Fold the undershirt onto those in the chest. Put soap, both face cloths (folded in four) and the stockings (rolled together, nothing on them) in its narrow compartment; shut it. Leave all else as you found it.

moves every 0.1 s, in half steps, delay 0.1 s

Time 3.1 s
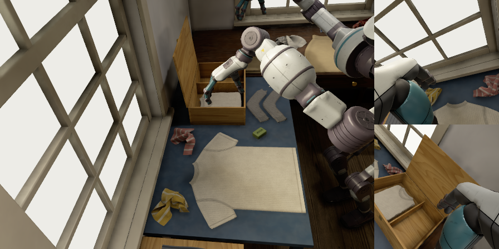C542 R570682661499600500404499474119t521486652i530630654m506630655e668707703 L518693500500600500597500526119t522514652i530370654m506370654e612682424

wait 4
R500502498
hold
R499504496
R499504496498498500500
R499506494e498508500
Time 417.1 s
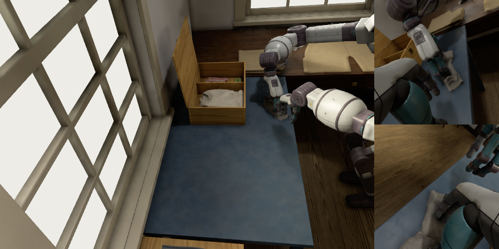C542 R592782590498598520511520403066t521514653i530601654m505601654e647742696 L598766539500600500535500406051t521477653i530406654m505407654e665696419

R500502498504500501500
hold
hold
hold
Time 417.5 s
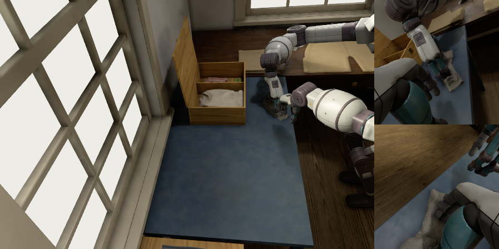C542 R592783590497597523510523403066t521514653i530601654m505601654e646741695 L598766539500600500535500406051t521477653i530406654m505407654e665696419

hold
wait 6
R500494500504500501500
R498486500510500500500t500497500i500504500m500504500
R499480506513504501500t500493500i500507500m500507500
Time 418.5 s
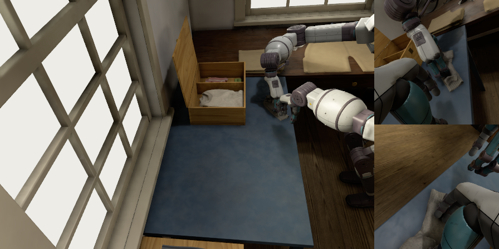C542 R592781590497597526510526404067t521514653i530602654m505602654e645740695 L598766539500600500535500406051t521477653i530406654m505407654e665696419

R501482514513508501500t500490500i500510500m500510500
R501486524511512502500t500491500i500508500m501509500
R501490531506514501500
R502498536500514500500
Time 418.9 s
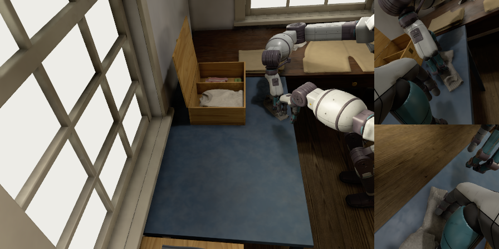C542 R592778595499595533503533405088t521504653i530612654m506612654e645736696 L598766539500600500535500406051t521477653i530406654m505407654e665696419

R502506536492514500500
R503512532484510500500e541514544
R502514528477508499500
R502516520473506500500
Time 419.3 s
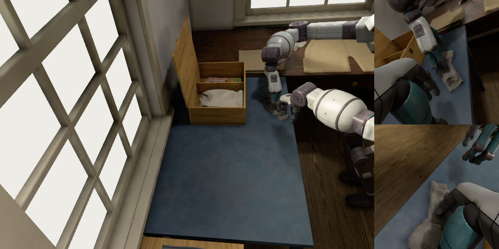C542 R592780600501597525496525403089t521503653i530612654m506613654e650738702 L598766539500600500535500406051t521477653i530406654m505407654e665696419

R501520514469504501500
R500518508470500503500
R500518508474500502500
R501512504484500502500
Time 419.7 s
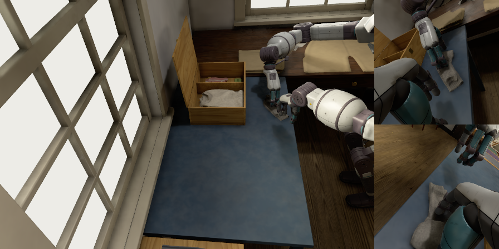C542 R593783602500600506495506400089t521503653i530613654m506613654e660745710 L598766539500600500535500406051t521477653i530406654m505407654e665696419

hold
R500500498498500500500
hold
hold
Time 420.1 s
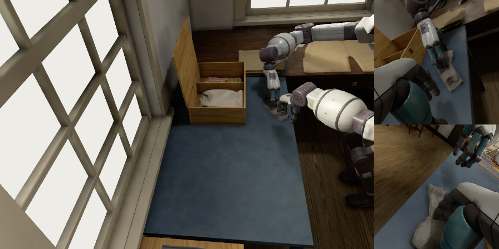C542 R593784602500600500494500400089t521503653i530613654m506613654e663748711 L598766539500600500535500406051t521477653i530406654m505407654e665696419

R501502504498500500500t500503500i500496500m500497500
R501504506496500499500t500507500i500492500m500493500
R500504508496500499500t500510500i500489500m500490500
R500502508t500511500i500489500m500489500
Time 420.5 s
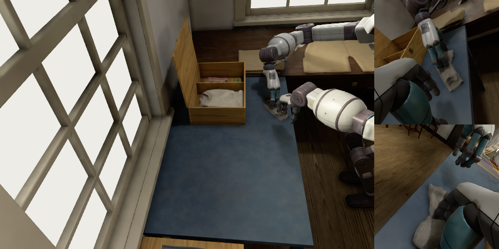C542 R593785603500600498494498400080t521507653i530607654m506609654e664748712 L598766539500600500535500406051t521477653i530406654m505407654e665696419

R500500508498500500500t500511500i500489500m500489500
R501500506t500510500i500489500m500488500
R501500506t500509500i500489500m500488500
R501500506t500509500i500489500m499488500
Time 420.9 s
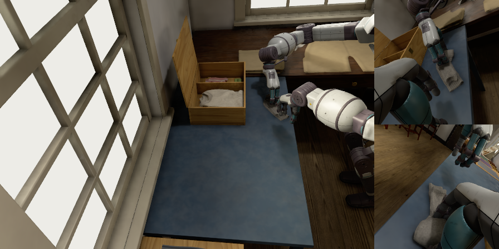C542 R593785604500600497494497400054t521520653i530593655m506595655e665749713 L598766539500600500535500406051t521477653i530406654m505407654e665696419

R499500506t500509500i500489500m499489500
R499500506t500510500i500489500m500489500
R499500506t500510500i500495500m500495500
R501500506498498500500t500510500i500495500m500495500
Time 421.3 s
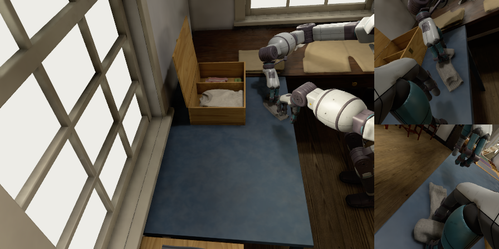C542 R593785605500600497494497400029t521530653i530580655m506581655e666749714 L598766539500600500535500406051t521477653i530406654m505407654e665696419

R501500506t501508498i500494499m500496499
R501500506t502516495i500486496m500492497
R499500506t502520493i500484495m501490497
Rt501513496i500489497m500493498
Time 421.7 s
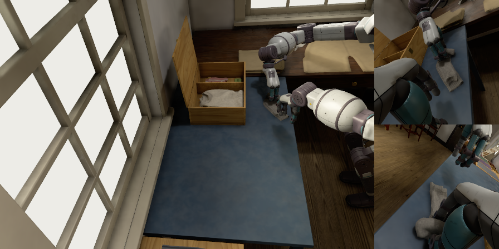C542 R593785606500600496495496400009t522543651i530571653m506575653e667749714 L598766539500600500535500406051t521477653i530406654m505407654e665696419

R501502504t501507499i499494499m500497500
R501500506t501504499i499495499
R501500506498500500500t500503500i499496500
R499500506t500501500i500497499m500499500
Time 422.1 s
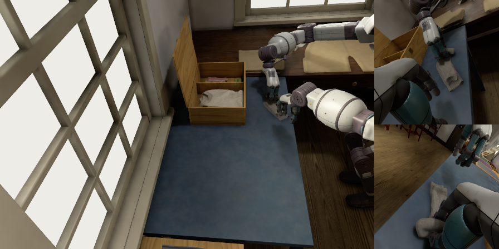C542 R593785607500600496495496400006t522544651i529570654m506571653e668749715 L598766539500600500535500406051t521477653i530406654m505407654e665696419

R501500504498500500500t500499501i500498500m500499501
R499500504498500500500
R501500504496500499500t500499500i500499500
R499500504496500499500
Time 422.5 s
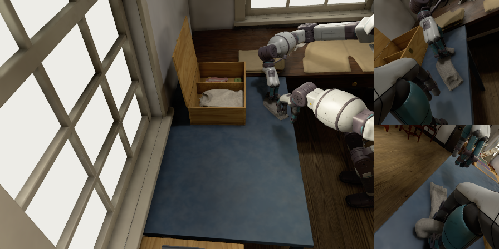C542 R593785608499600495495495400009t521541653i529570654m506571654e669749716 L598766539500600500535500406051t521477653i530406654m505407654e665696419

R500498502496500499500
R500498502496500501500t501500500i500499500
R500500502496500501500
hold
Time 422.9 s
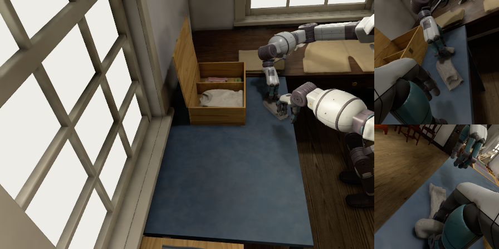C542 R593785609500600492495492400010t521540652i530570654m506571654e670750716 L598766539500600500535500406051t521477653i530406654m505407654e665696419

hold
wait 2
R500498498506500501500e490486500
R499494496512500499500i501500500
R498490492520500500500
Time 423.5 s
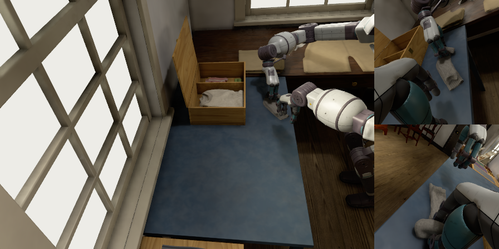C542 R593785609500600492495492400010t521539653i530570654m506571654e670749716 L598766539500600500535500406051t521477653i530406654m505407654e665696419

R499490488524498499500
R499492486531496499500t500500501i500499500
R498492484533496499500
R498492484534498498500
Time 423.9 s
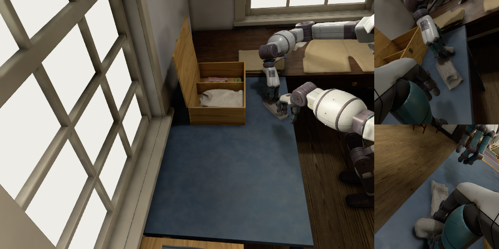C542 R593783608500600508496508400011t522539653i531571655m506571654e663744713 L598766539500600500535500406051t521477653i530406654m505407654e665696419

R498494484536498498500t500502500
R498496484537498500500
R498498482535496500500m500499500
R498498474531494501500i499498500e449468448
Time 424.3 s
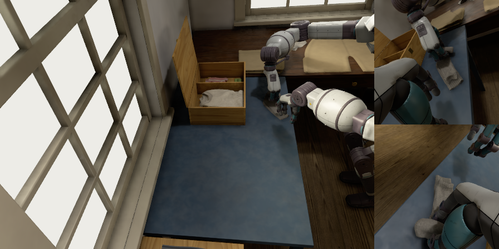C542 R593782606501595532498532405011t521539654i530570655m506571654e651738704 L598766539500600500535500406051t521477653i530406654m505407654e665696419

R497500468523494501500e456476450
R495506470502496500500m500499500e482498475
R497512478479496498500t500502499e512524508
R498512492471498498500m500499500
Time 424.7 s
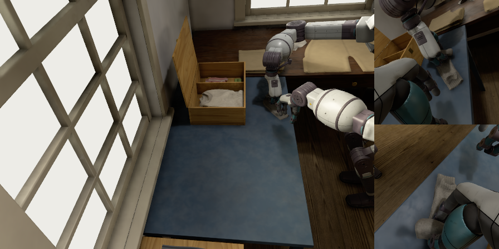C542 R592782600499589546501546411010t521539654i529570655m506570654e643734695 L598766539500600500535500406051t521477653i530406654m505407654e665696419

R500508500473500500500m500499500
R500504500480500500500t500502500
R500502500486500501500
R500502500492500500500
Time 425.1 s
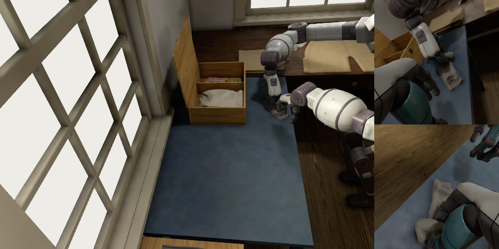C542 R591784599499596529502529404009t521540653i529570655m506569654e648739700 L598766539500600500535500406051t521477653i530406654m505407654e665696419

hold
Ri500498499m500499500
hold
hold
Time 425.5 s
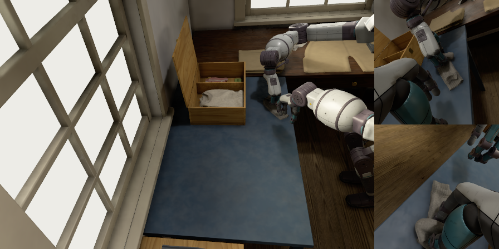C542 R591784599499597526502526403008t521540654i529569655m506569655e650741701 L598766539500600500535500406051t521477653i530406654m505407654e665696419

hold
R500502502490500500500
R501504504480500500500
R500506508475500499500
R499504506477500499500
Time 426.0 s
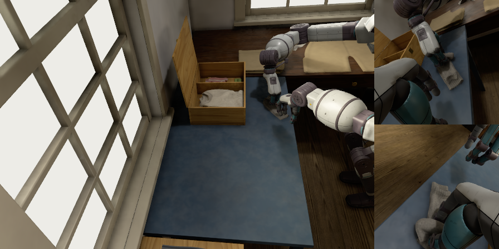C542 R592784599499598518502518402008t521540654i529569655m506569655e652743703 L598766539500600500535500406051t521477653i530406654m505407654e665696419

R499504504485500499500
hold
R500502498498500500500
hold
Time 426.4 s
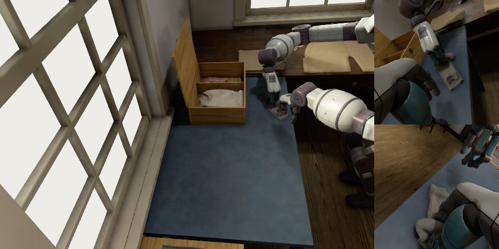C542 R591785599499600509502509400008t521540654i529569655m506569655e657746706 L598766539500600500535500406051t521477653i530406654m505407654e665696419

hold
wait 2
R500500502494500499500t500500499i500502500m500502500
R500500502489500498500t500490500i501514501m500514501
R501500504485500499500t500480500i500524501m500521500
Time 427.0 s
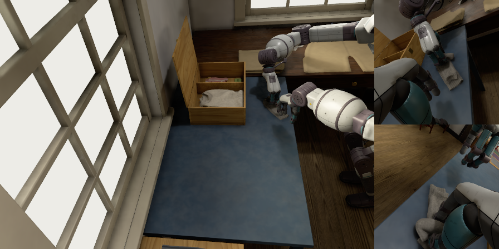C542 R591785599499600507502507400009t521540654i529569655m506569655e657747706 L598766539500600500535500406051t521477653i530406654m505407654e665696419

R500498502485500499500t500477500i500527500m500524500
R500500500487498499500t500480499i500519499
R499500496490498500500t500491500i500510499m500512500
R501500494492498500500t500498500
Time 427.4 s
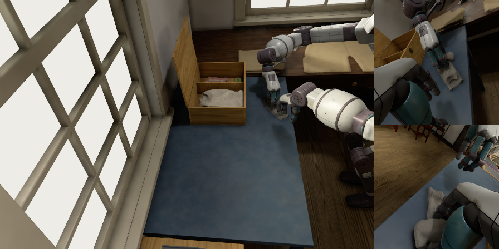C542 R592785599500600498503498400056t521518653i530597655m506594655e660750708 L598766539500600500535500406051t521477653i530406654m505407654e665696419

R501498494
R501498494496498499500
R501498494
R501500494e498496500
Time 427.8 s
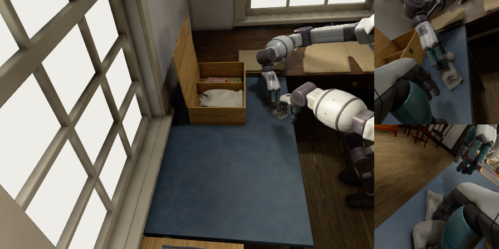C542 R592784597500600494504494400064t521515653i530600655m506600655e661751708 L598766539500600500535500406051t521477653i530406654m505407654e665696419

R500500492500498500500
R500500492
R502500491502498500500
R501500494
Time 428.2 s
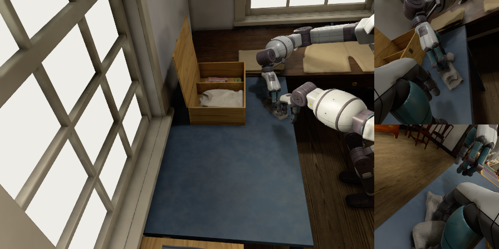C542 R592784596501600493505493400064t521516653i530600655m506600655e660751707 L598766539500600500535500406051t521477653i530406654m505407654e665696419

R501500494502498502500
R501500494
R501500494
R501500494502498500500
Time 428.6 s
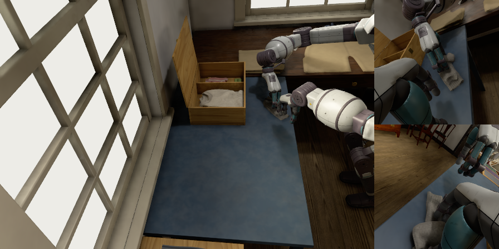C542 R592784595500600495506495400064t521516653i530600655m506600655e659750706 L598766539500600500535500406051t521477653i530406654m505407654e665696419

R501502494504498499500
R501502494506498501500
R501504494509500502500
R501502496511500502500
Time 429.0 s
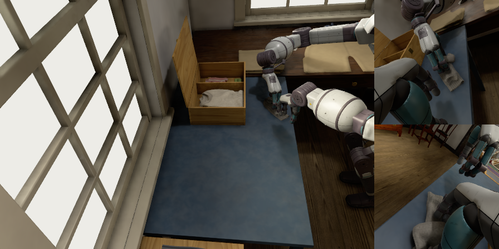C542 R592785593500600497507497400064t521516653i530600655m506600655e657750705 L598766539500600500535500406051t521477653i530406654m505407654e665696419

R502502498508500500500
hold
R500502500502500500500
hold
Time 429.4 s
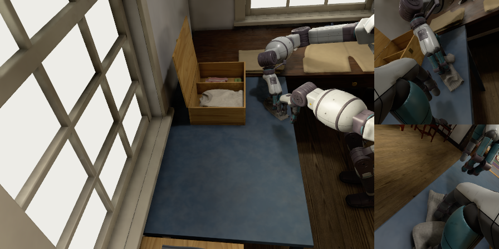C542 R592785593500600502507503400064t521516653i530600655m506600655e655749704 L598766539500600500535500406051t521477653i530406654m505407654e665696419

hold
hold
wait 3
R501498496508500500500t500503500i500498500m500498500
R502494489517500502500t500507500i500495500m500494500
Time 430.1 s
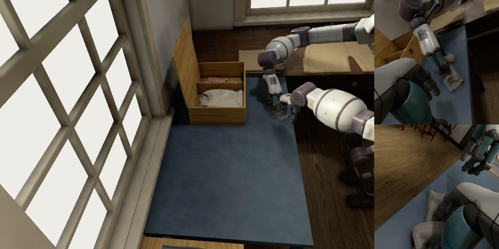C542 R592785593500600503507503400064t521516653i530600655m506600655e655748703 L598766539500600500535500406051t521477653i530406654m505407654e665696419

R501492485521498502500t500510500i500491500m500491500
R501494485519498502500t500511500i500489500m500489500
R500496490517498502500t500511500i500489500m500489500
R502498489515498501500t500510500i500489500m500493500
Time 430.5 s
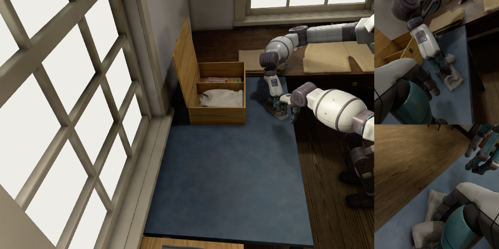C542 R592784591499599516508516402043t521526653i530590655m506590655e650744699 L598766539500600500535500406051t521477653i530406654m505407654e665696419

R500498490513498501500t500504500i500495500m500494500
R500498490511500502500t500503500i500495500m500495500
R500500490511500502500t500503499i500497499m500498499
R500500492511498502500t501513497i500491498m500496498
